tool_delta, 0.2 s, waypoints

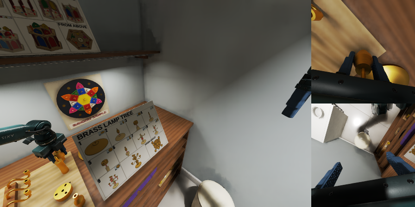R 406 150 222, 0 100 -1, -100 0 2, 110. L -508 518 343, 0 100 0, 16 0 99, 41. Base. Head 1 29. Camera 566, 0 49 87, 100 0 0

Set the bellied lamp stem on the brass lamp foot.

R500499500500498500500 L481520467499500478490 B500500500
